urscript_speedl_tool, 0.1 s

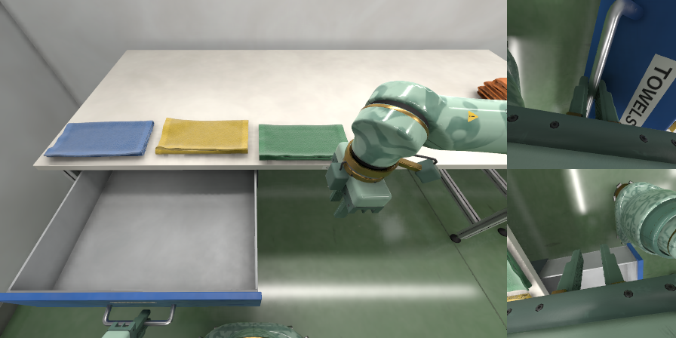R 169 375 203, 0 100 0, 2 0 -100, 26. L -267 638 30, 1 74 68, -1 -68 74, 12. Base. Head 0 52. Camera 1320, 0 79 62, 100 0 0

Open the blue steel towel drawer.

speedl(in_tool([0.000, 0.000, 0.000, 0.00, 0.00, 0.00]), a=5) # right
rq_move(194) # right
speedl(in_tool([0.000, 0.000, 0.000, 0.00, 0.00, 0.00]), a=5) # left
rq_move(181) # left
set_base([0.000, 0.000, 0.00])
set_head([0.00, 0.00])
